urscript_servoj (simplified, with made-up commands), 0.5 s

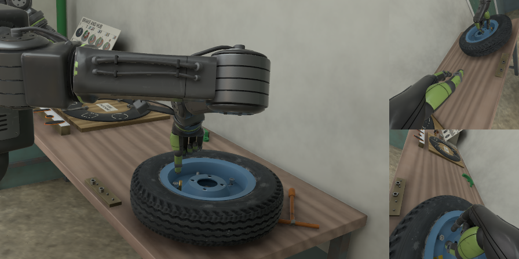R joints 94 50 -115 113 64 -34 31, 462 -130 127, 0 1 -100, 71 71 0, 10, tips 15 29 124, 15 65 125, 6 43 73, -10 40 66, -21 39 59. L joints 71 86 -66 113 104 -60 -21, 415 337 251, -1 -1 -100, -71 71 0, 32, tips 68 -88 86, 32 -130 110, 5 -139 115, -21 -130 111, -46 -110 96. Torso joints 468. Base. Camera -275 -885 607, 68 65 -34, 71 -70 7
right: servoj([1.6414, 0.8727, -2.0142, 1.9681, 1.1205, -0.5960, 0.5433])
right: rq_move(229)
right: set_thumb([0.015, 0.029, 0.124])
right: set_index([0.015, 0.065, 0.125])
right: set_middle([0.006, 0.043, 0.073])
right: set_ring([-0.010, 0.040, 0.066])
right: set_little([-0.021, 0.039, 0.059])
left: servoj([1.2356, 1.5001, -1.1471, 1.9637, 1.8195, -1.0540, -0.3733])
left: rq_move(171)
left: set_thumb([0.068, -0.088, 0.086])
left: set_index([0.032, -0.130, 0.110])
left: set_middle([0.005, -0.139, 0.115])
left: set_ring([-0.021, -0.130, 0.111])
left: set_little([-0.046, -0.110, 0.096])
set_torso([0.468])
set_base([0.000, 0.000, 0.0000])

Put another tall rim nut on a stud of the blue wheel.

right: servoj([1.6579, 0.7908, -1.9305, 2.0730, 1.0029, -0.7730, 0.8176])
right: rq_move(225)
right: set_thumb([0.015, 0.028, 0.124])
right: set_middle([0.007, 0.044, 0.074])
left: servoj([1.2368, 1.5000, -1.1457, 1.9626, 1.8210, -1.0563, -0.3738])
left: rq_move(170)
left: set_thumb([0.069, -0.087, 0.086])
left: set_index([0.032, -0.130, 0.109])
left: set_middle([0.006, -0.139, 0.116])
left: set_little([-0.046, -0.111, 0.095])
set_torso([0.467])
set_base([0.000, 0.000, -0.0001])
